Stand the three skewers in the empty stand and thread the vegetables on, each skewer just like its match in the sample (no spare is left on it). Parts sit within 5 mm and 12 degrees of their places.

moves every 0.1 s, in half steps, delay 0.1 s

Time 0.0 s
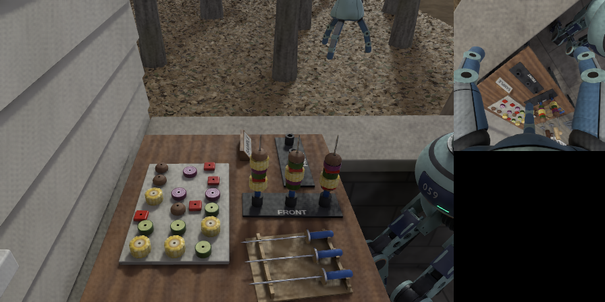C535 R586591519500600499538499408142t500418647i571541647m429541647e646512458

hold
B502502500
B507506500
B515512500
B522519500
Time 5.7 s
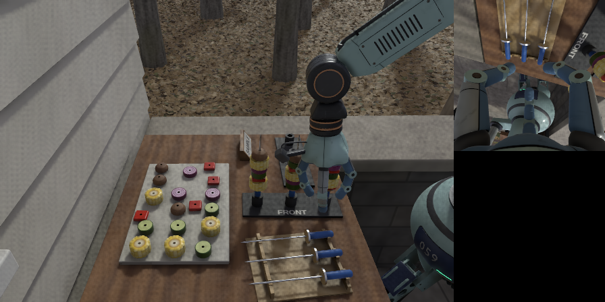C535 R547627384511598486542508590052t500466647i529517647m470517647e611514390

R498548474508568482500
R497552476510566482500
R498554479510564480500
R498554479510560480500
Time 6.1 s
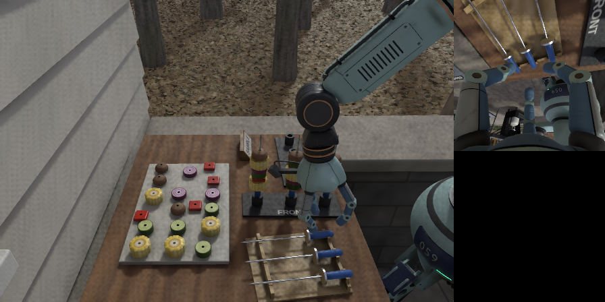C535 R547637380517597486577496564052t500466647i529517647m470517647e603517389

R497552482511554485500
R500544487508540488500
R502532494505526491500
R501518498504512495500
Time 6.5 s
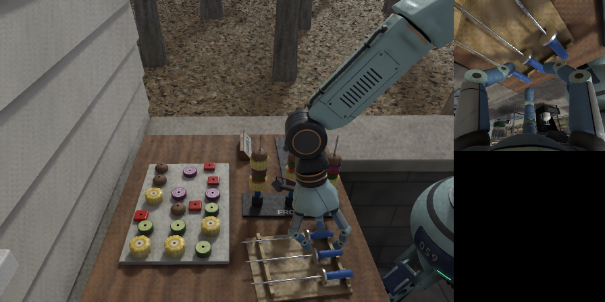C535 R547648376524596485593481531052t500466647i529517647m470517647e592524388

hold
R500500500500500500500
R500498500
Rt500498500m508496500
Rm510494502
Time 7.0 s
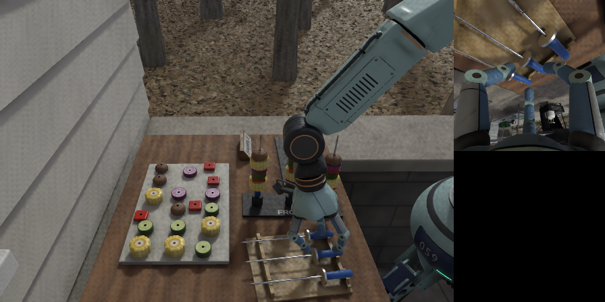C535 R547649376525596486594480529051t500466647i529517647m472516647e591524387

Rm510494501
Rm512493499
Rm510495498
hold
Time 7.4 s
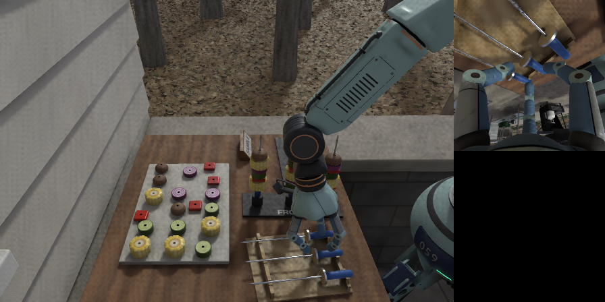C535 R547649376525596486594480529042t500464647i529517647m485508647e591524387

hold
hold
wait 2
R501514498
R499526496
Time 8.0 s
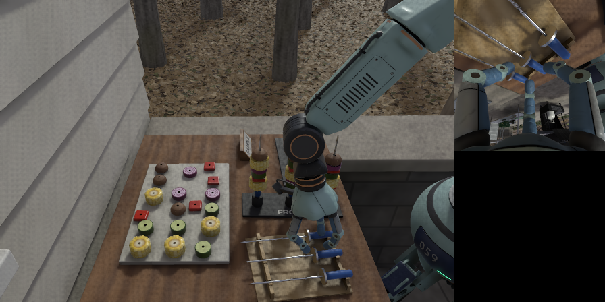C535 R547649376525596486594480530039t500464647i529517647m488507646e591524387

R499536496
R500538494
R502532494
R501522496
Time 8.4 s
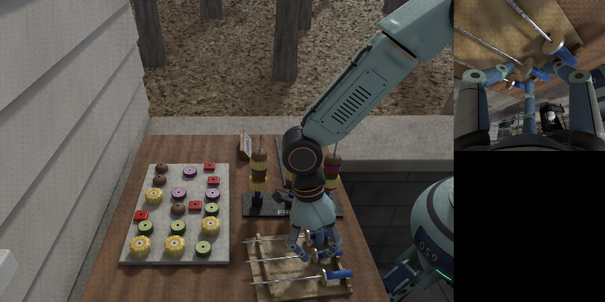C535 R547656375525596486593480530039t500464647i529517647m488507646e587528387

hold
hold
R500500500
hold
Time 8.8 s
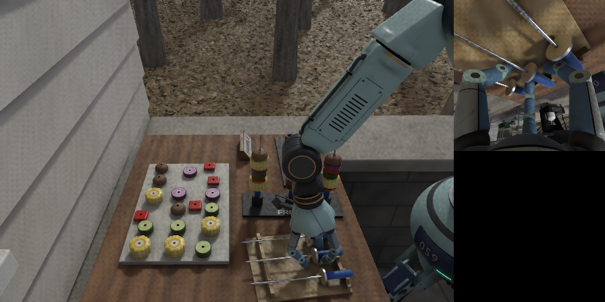C535 R547659375525596486594480530039t500464647i529517647m488507646e585529386

Ri491495500m506496499
Ri490494502
Ri490494501
Ri488493499
Ri486493497m504498499
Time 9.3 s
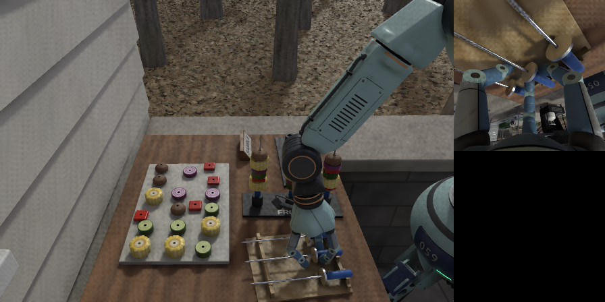C535 R547659375525596486594480530030t500464647i522512649m493504646e585529386

Ri485493496m506499498
Ri483493494m509500496
Rm513501495
Rm516502493
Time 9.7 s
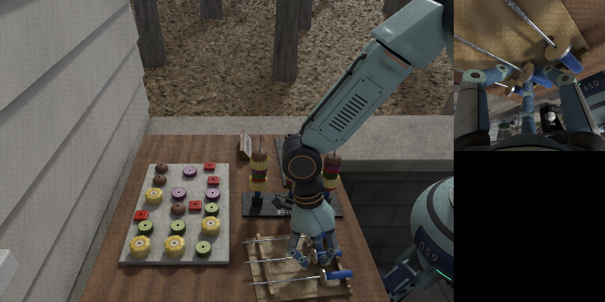C535 R547659375525596486594480530027t500464646i517509649m491502647e585529386

Rm519503491
hold
hold
R500476500496498505500
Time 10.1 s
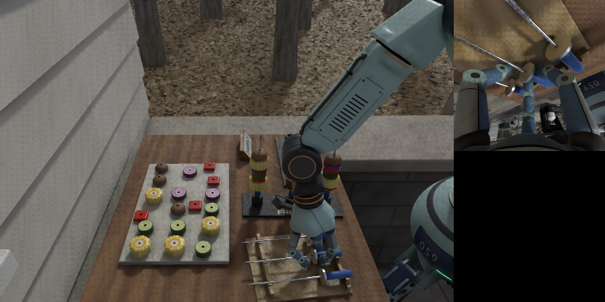C535 R547659375525596486594480530026t500464646i518509650m492503646e585529386

R501448504493496510500
R503416516484492516500
R503394530477486520500
R503386549473484527500
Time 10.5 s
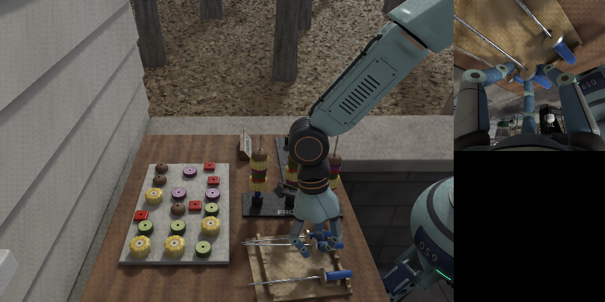C535 R547648376518596481594489533026t500464646i520510651m495502644e594522388

R505392564471486531500
R504398575472488537500
R503404583474488542500
R503412589478488550500
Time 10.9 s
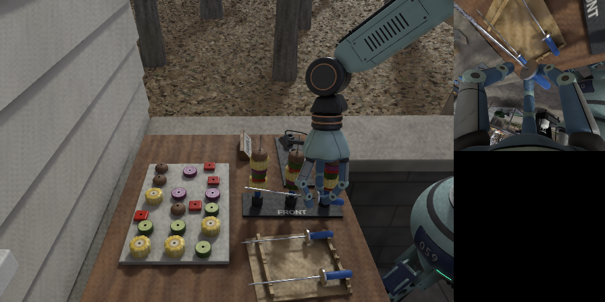C535 R547622390495591459587524542025t500464646i520510651m496501644e618512393

R504420594483488555500
R506432602488492559500
R506450607492496558500
R504480606493500555500
